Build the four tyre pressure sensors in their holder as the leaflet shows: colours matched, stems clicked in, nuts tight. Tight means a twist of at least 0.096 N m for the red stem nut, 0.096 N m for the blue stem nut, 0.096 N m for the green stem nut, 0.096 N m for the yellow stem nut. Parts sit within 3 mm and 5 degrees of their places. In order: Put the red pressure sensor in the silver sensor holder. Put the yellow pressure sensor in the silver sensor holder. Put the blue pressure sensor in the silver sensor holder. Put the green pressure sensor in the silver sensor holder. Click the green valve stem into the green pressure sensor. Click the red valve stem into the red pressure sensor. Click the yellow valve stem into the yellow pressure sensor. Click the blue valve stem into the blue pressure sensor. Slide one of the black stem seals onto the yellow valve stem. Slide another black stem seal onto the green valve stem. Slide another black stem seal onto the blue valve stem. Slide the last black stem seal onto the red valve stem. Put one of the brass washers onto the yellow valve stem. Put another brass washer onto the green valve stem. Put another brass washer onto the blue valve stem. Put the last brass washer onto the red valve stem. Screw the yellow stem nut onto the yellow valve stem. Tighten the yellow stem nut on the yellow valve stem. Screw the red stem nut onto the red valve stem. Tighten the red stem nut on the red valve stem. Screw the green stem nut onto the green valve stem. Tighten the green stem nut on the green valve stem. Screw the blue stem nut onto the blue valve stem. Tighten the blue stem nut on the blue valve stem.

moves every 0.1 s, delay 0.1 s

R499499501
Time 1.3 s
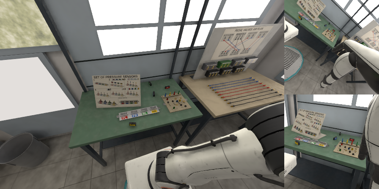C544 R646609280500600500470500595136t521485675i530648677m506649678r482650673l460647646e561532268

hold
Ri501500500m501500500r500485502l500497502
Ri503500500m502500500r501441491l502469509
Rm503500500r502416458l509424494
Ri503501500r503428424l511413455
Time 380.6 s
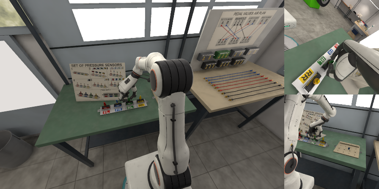C544 R476638385500600500415500447007t524546655i526587656m509562605r486557594l470555584e522537313

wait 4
R501499499500497500500
R501499499500494500500t500503500i500497500
Rt500505500i500495500
hold
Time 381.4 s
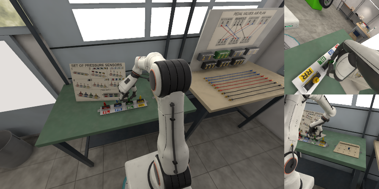C544 R477638385500600500418500443003t524549655i526585657m509562605r486557594l470555584e522537314

Rt500504500i500495500
Rt500499500i500499500
Rt501502498i501496498m500500498r500500498l500500499
Rt501507496i501492495m500499495r500500496l501501496
Rt502510495i502490494r500500496
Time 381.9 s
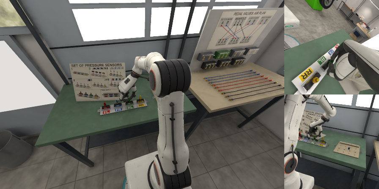C544 R477638385500600500418500443001t524550654i526582656m509562604r486557593l470555584e522537314

R500499499500501500500m500500495r500500496l501501496
R500500500500507500500t501510496i502490496m500500495r500500496l501501496
R500501500500517500500r500501496
R501500500500533500500m500500496r500501496l500501497
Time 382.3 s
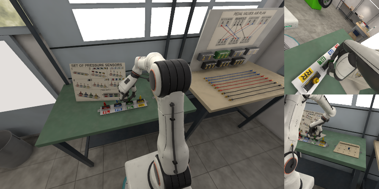C544 R476638385500600499414500449000t525551653i526581656m509561597r486557587l470557578e523536312

R502500500501546500500m500500496r500501496l500501497
R503500499502550501500
R503499499502548501500m500501496r500501496l500501497
R503499499502542501500
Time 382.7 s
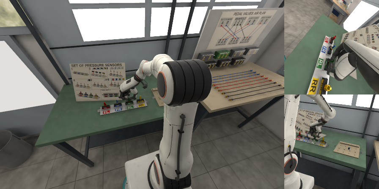C544 R477638386500600498401501513000t524551653i526581656m509561593r486558583l470558575e527529294

R502499499502534500500
R502499499502529500500m500502498r499502498l500501499
R502500499502527500500
R502500498501523500500
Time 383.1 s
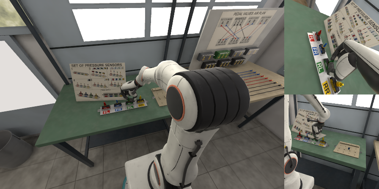C544 R477638386500600499420500560000t524551653i526581656m509563590r486559580l469559573e529527281

R501499498501518499500
R501499499501515499500
R500500499501514500500
R500500499501514500500
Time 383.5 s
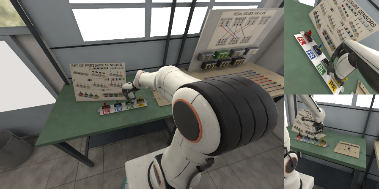C544 R478638385499600499440500580000t524551654i526581656m509564589r486560580l469560573e530527275

R501499499501515499500
R501499499500515499500
R500500499500514500500
R500500499500514500500
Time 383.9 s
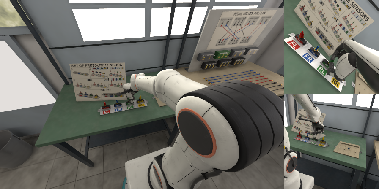C544 R478638385499600500459500591000t524551654i526581656m509564589r486560580l469560573e531527273

R500500499500515499500
R501500499500515499500
R501500499500515499500
R501500499500515499500
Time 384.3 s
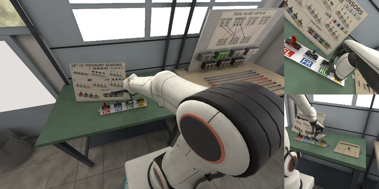C544 R478638385499600500481500598000t524551654i526581656m509564589r486560580l469560573e531527272

R501500499500515499500
R501500499499519499500
R500500499499526500500
R500500499500532499500
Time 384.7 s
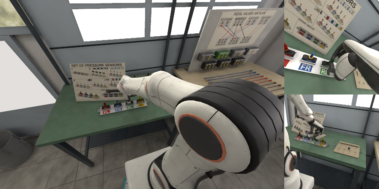C544 R478638385499600500508500600000t524551654i526581656m509564589r486560580l469560573e529527275

R501501498500537499500
R500501498499543499500
R500501498498548499500
R500501498498551499500
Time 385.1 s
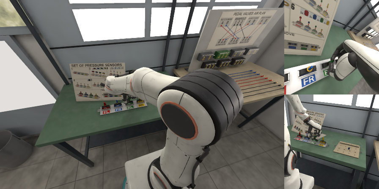C544 R478638385499600501563500577000t524551654i526581656m509564589r486560580l469560573e519528287

R499501498498553499500
R499502498498554499500
R499502498498554500500
R499502498498553501500
